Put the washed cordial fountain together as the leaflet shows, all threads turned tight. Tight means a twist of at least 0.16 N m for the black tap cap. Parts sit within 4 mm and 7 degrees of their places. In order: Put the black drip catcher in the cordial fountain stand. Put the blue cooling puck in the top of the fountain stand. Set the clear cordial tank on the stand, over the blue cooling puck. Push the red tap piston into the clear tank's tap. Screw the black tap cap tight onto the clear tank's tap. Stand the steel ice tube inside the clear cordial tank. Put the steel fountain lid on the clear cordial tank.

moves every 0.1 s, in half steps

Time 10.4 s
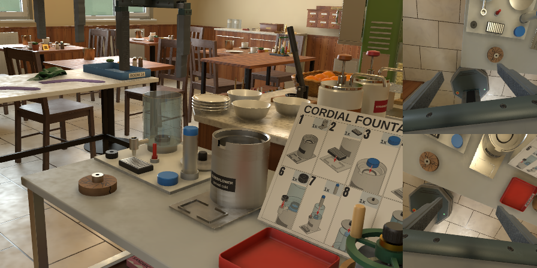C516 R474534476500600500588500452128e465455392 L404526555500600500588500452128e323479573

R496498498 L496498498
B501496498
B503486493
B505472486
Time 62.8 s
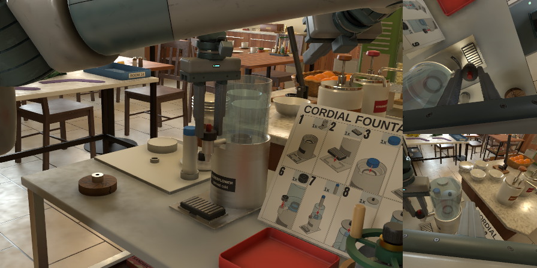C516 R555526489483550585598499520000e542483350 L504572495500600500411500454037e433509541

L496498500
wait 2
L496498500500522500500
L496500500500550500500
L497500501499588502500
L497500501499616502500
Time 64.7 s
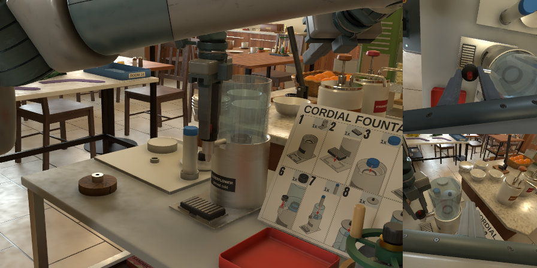C516 R555526489483550585598499520000e542483350 L504572495500600500554500584037e433508541

L496500498500648500500
L496500498500648500500
L496498498500648500500
L494498498500648500500
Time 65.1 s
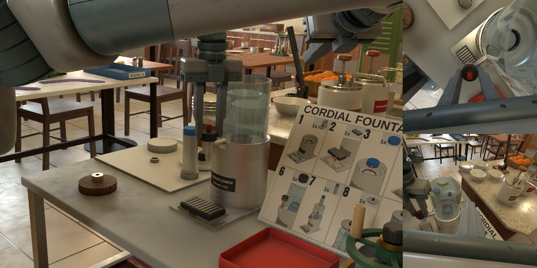C516 R555526489483550585598499520000e542483350 L504572495500600500598500518037e433507541

L494498499499648502500
L496500500500648500500
L496500500500648500500
L496500500500648500500
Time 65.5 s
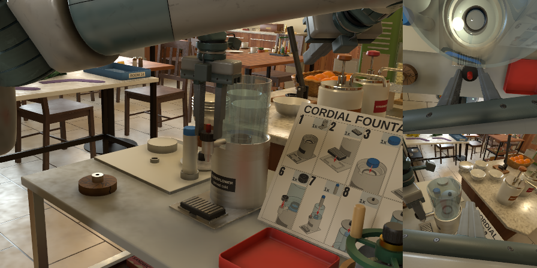C516 R555526489483550585598499520000e542483350 L504572495500600500581500441037e433507541

L496500500499646502500
L496500500499646502500
L496500500499648502500
L496500500500640500500
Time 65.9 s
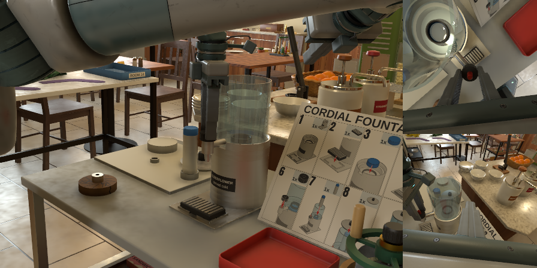C516 R555526489483550585598499520000e542483350 L504572495500600500512500401037e433507541

L495500502500602500500
L496500500500558500500
hold
L497498501
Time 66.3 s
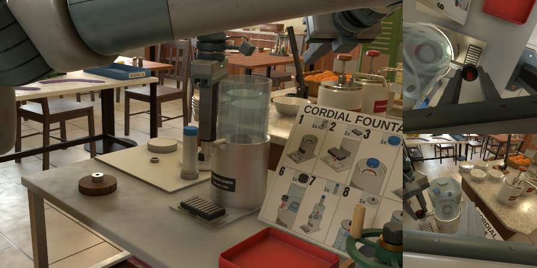C516 R555526489483550585598499520000e542483350 L504572495500600500468500405037e432507542

hold
hold
hold
L498498499500476500512
L498498499500450500500
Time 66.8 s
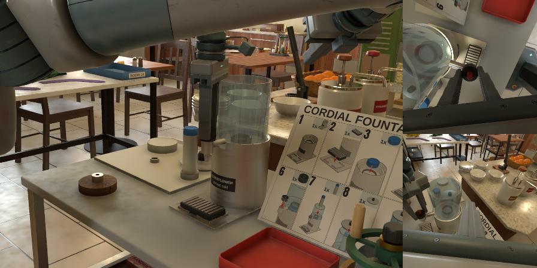C516 R555526489483550585598499520000e542483350 L504572495500600500469500405042e432507541

L498498499500412500500
L498498499500384500500
L498498499500364500500
L498498499500356500500
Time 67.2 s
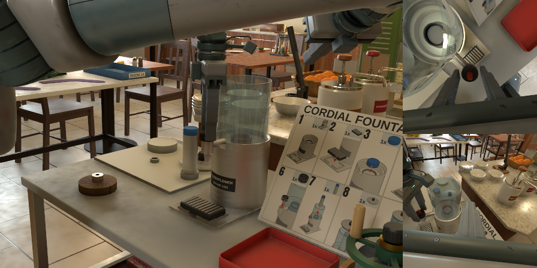C516 R555526489483550585598499520000e542483350 L504572495500600500525500403049e433507541

L496498498500352500500
L496498500500352500500
L496498500501352498500
L497498501501352498500
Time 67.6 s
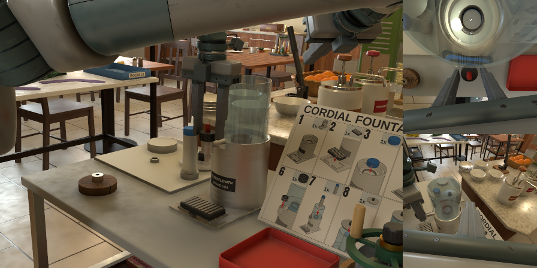C516 R555526489483550585598499520000e542483350 L504572495499600500588501452049e433507541

L498498499501352498500
L498498499500352500500
L498498499500352500500
L496498500500352500500
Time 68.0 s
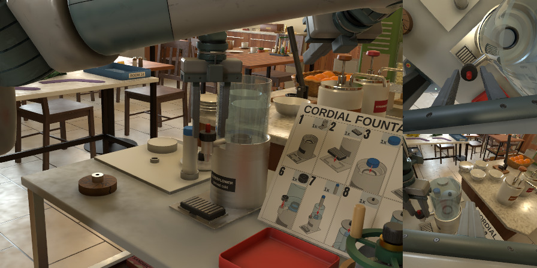C516 R555526489483550585598499520000e542483350 L504572495499600500595501531049e433507541

L496498500500350500500
L496498500501350498500
L498498499501352498500
L498498499501352498500
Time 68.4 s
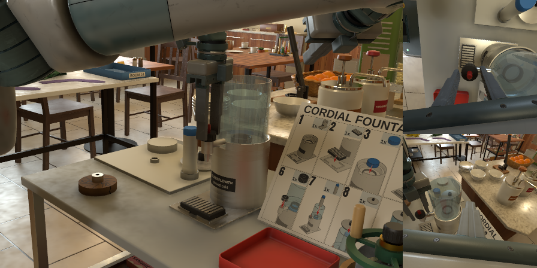C516 R555526489483550585598499520000e542483350 L504572495500600500541500591049e433507541

L498498499500352500500
L496498500500352500500
L496498500500352500500
L496498500500352500500
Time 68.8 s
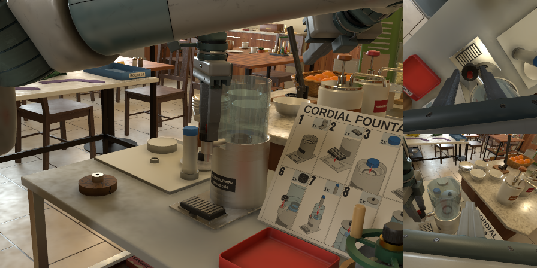C516 R555526489483550585598499520000e542483350 L504572495500600500462500592049e433508541

L497498501500352500500
L498498499500358500500
L498498499502396501500
hold
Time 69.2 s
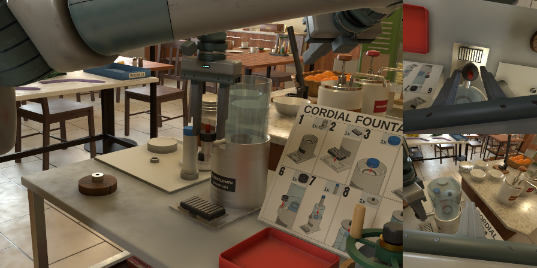C516 R555526489483550585598499520000e542483350 L504572495500600500408500540049e433508541

hold
hold
hold
hold
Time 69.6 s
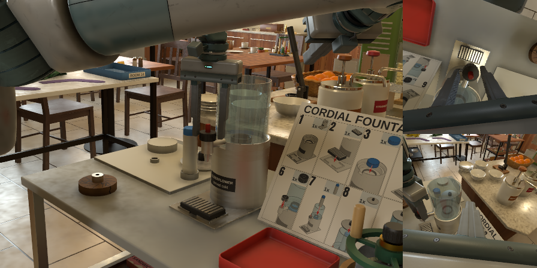C516 R555526489483550585598499520000e542483350 L504572495499600500405499530049e433508541

L496498500500522500460
L496498500498550499460
L496498500498588499463
L496498500498618499500
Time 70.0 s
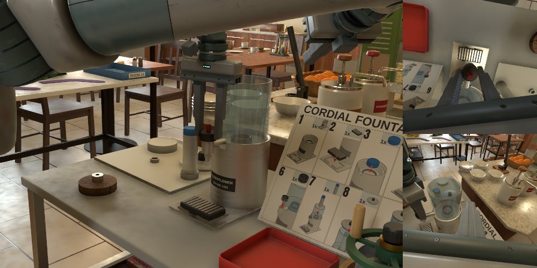C516 R555526489483550585598499520000e542483350 L504572495499600500410499544037e433508541

L497498501498636499500
L498498499498644499500
L498498499498646499500
L498498499498648499500
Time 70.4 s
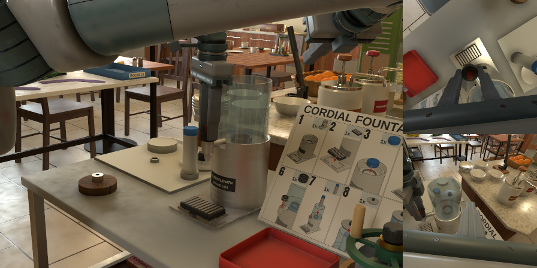C516 R555526489483550585598499520000e542483350 L504572495499600501473499596037e433508541

L497498501498648499500
L496498500498648499500
L496498500497648501500
L496498500497650501500
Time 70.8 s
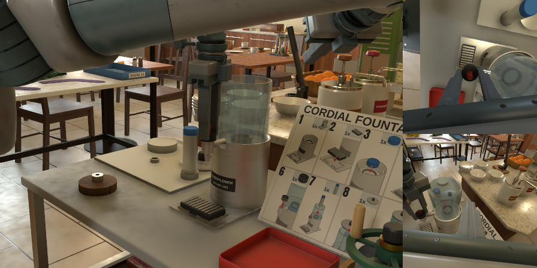C516 R555526489483550585598499520000e542483350 L504572495500600501552499586037e433507541

L496498498497650501500
L496500498499648502500
L496500498499648502500
L496500500499648502500
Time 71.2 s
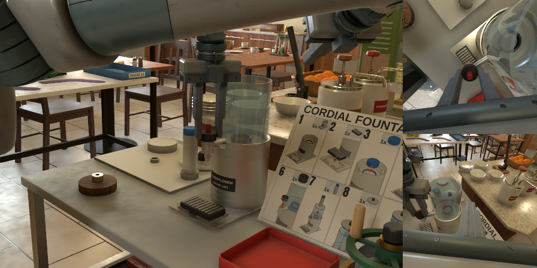C516 R555526489483550585598499520000e542483350 L504572495500600501595499530037e432507542

L496498500499648502500
L497498501499648502500
L497498501501648503500
L497498501501650503500
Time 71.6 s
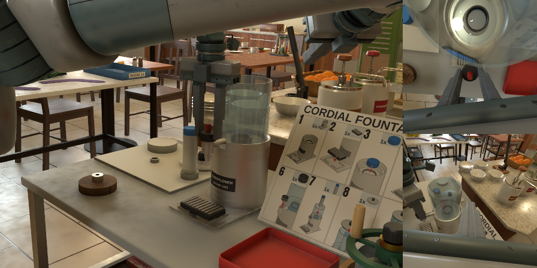C516 R555526489483550585598499520000e542483350 L504573495501600500581499442037e432507542

L496498498501650503500
L496498498502650501500
L496498498502648501500
L496498500500640500500
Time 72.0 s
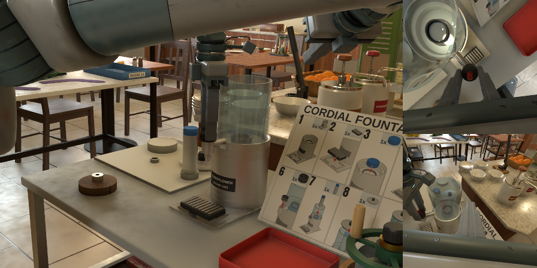C516 R555526489483550585598499520000e542483350 L504573495500600500512500401037e432507542

L497498501502602501500
L497498501502558501500
L497498501502524501500
hold
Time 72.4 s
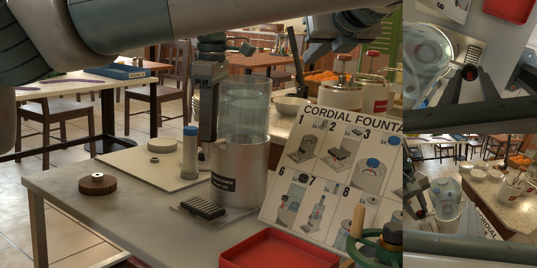C516 R555526489483550585598499520000e542483350 L504573495500600500468500405037e432507541

hold
hold
hold
L496498500502476501512
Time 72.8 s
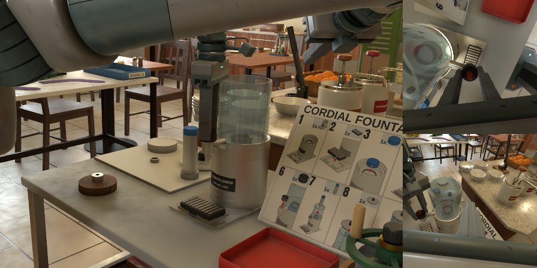C516 R555526489483550585598499520000e542483350 L504573495500600499468499405038e432507542

L496498500502450501500
L496498498502412501500
L498498499501384498500
L498498499501364498500
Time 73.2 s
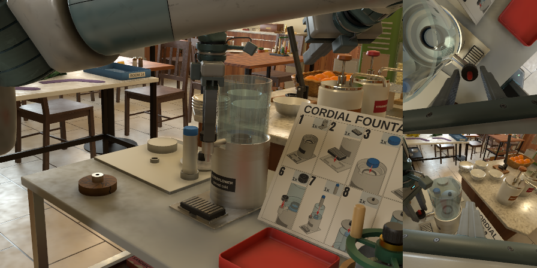C516 R555526489483550585598499520000e542483350 L504573495500600500515500401049e433507541

L497498501501354498500
L496498500500352500500
L496498500500352500500
L496498498500352500500
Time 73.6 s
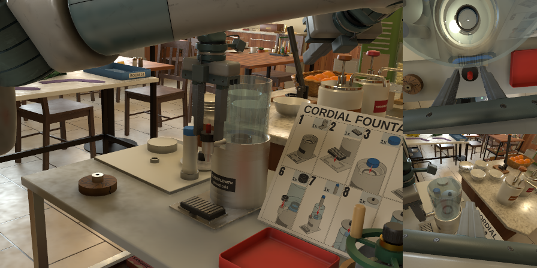C516 R555526489483550585598499520000e542483350 L504573495500600500582500443049e432507541

L498498499500352500500
L498498499500350500500
L497498501500350500500
L496498500500352500500
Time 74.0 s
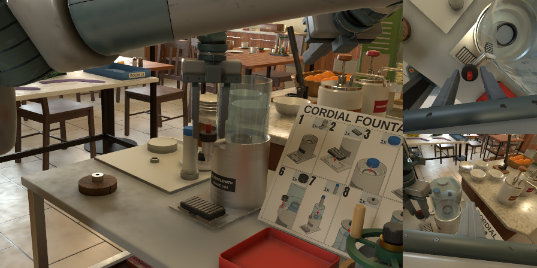C516 R555526489483550585598499520000e542483350 L504573495499600500597501522049e433507541

L496498500501352498500e500508500
L496498498501352498500
L498498499501352498500
L498496499500352500500
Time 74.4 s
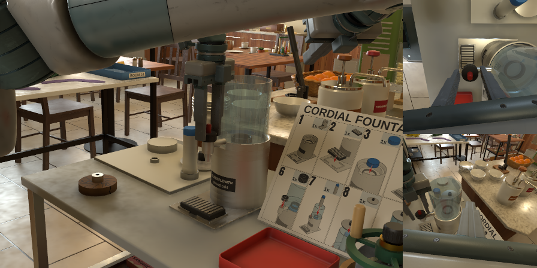C516 R555526489483550585598499520000e542484350 L504573495500600500550500587049e432508541

L498496499500350500500
L496498500500350500500
L496498500500350500500
L496498500500352500500
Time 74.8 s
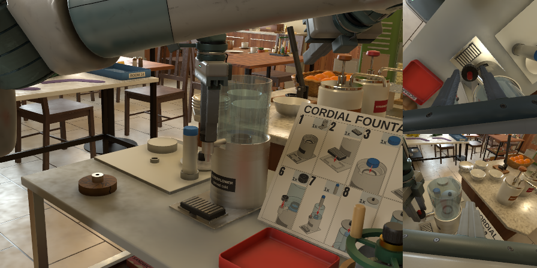C516 R555526489483550585598499520000e542484350 L504573495500600500470500595049e432508541

L498498499500352500500
L498498499502352501500
L498498499502358501500
L497498501502398501500
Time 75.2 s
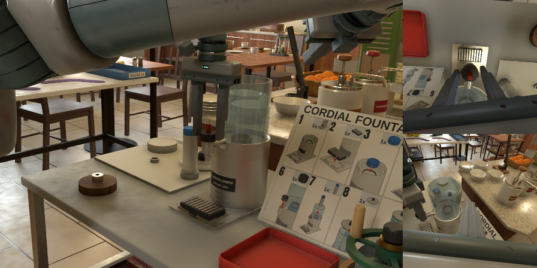C516 R555526489483550585598499520000e542484350 L504573495499600500410499545049e433508541

L496498500501442498500
hold
hold
L498498499500498500500
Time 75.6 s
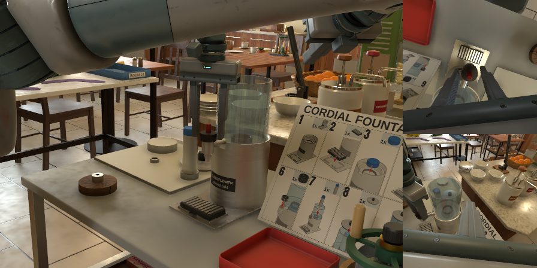C516 R555526489483550585598499520000e542484350 L504573495500600500404500529049e432508542

L498498499
hold
hold
L496498500500524500460
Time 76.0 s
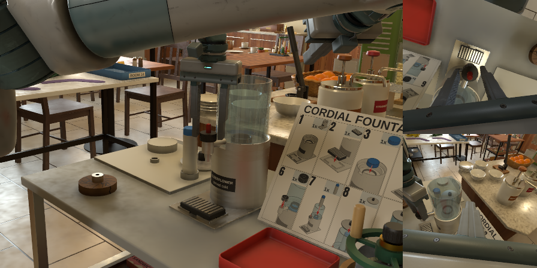C516 R555526489483550585598499520000e542484350 L504573495500600500404500529049e433508541

L496498500500550500460
L496498500500588500460
L497498501500618500490
L497498501500636500490
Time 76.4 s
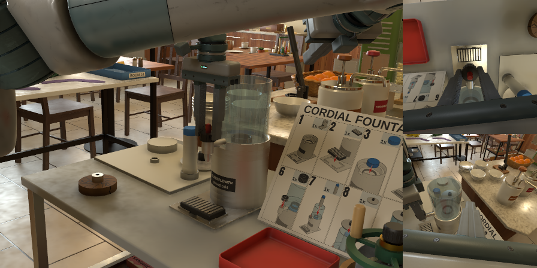C516 R555526489483550585598499520000e542484350 L504573495500600500429499570037e433508541

L497498501500646500490
L497498501498648499500
L498498499500650500500
L498498499500648500500
